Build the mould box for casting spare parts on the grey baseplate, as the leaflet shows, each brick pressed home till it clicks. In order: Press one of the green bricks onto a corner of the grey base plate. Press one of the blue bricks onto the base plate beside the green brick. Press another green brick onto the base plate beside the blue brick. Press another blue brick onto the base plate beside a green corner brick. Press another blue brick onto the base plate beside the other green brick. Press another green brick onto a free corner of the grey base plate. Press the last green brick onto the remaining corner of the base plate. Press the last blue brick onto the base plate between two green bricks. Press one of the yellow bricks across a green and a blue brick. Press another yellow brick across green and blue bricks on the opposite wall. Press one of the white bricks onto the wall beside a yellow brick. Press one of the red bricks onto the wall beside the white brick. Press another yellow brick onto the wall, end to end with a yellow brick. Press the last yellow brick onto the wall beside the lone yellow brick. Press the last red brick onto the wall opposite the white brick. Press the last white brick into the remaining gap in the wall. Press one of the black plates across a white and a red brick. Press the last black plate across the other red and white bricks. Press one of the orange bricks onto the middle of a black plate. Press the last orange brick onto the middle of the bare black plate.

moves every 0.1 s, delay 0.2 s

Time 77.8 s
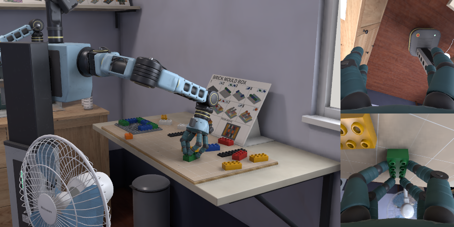C512 R521618602469589467573500432025t519480630i519521631m481512631r481489632e481539579 L329554766500600500583500445112t519566631i519434631m481434631r481566631e275533724

R478472534500485500500e498500498
R468477549500481500500e505498504
R462483558499479500500e513500512
R459490564500477500500
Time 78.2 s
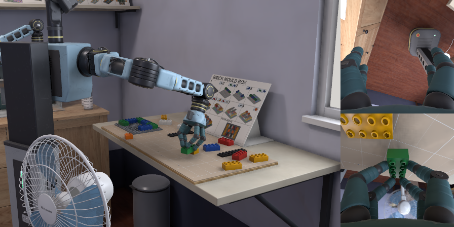C512 R517610610474589463582500442025t519480630i519521631m481512631r481489632e480539578 L329554765500600500583500445112t519566631i519434631m481434631r481566631e275533724

R458495565500477501500
R457498565500477501500
R456500565500477501500
R456500566500477501500
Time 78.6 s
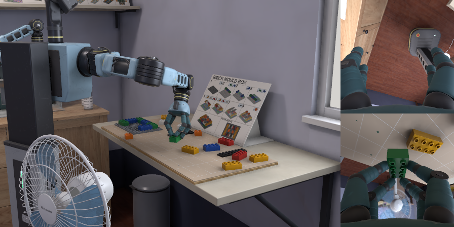C512 R504606632486589457594499466025t519480630i519521631m481512631r481489632e489538587 L329554766500600500583500445112t519566631i519434631m481434631r481566631e275533724

R456500566501477501500
R456500565501477501500
R456500565501477500500e520493584 Le500500499
R456500565501477500500
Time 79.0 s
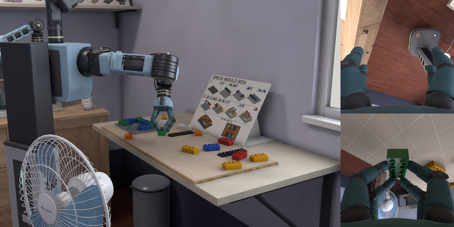C512 R490606655498589454600499494025t519480630i519521631m481512631r481489632e501537610 L329554766500600500583500445112t519566631i519434631m481434631r481566631e275533724

R456500565501477500500
R456501565501477501500
R456501564501477501500
R458502561502478501500
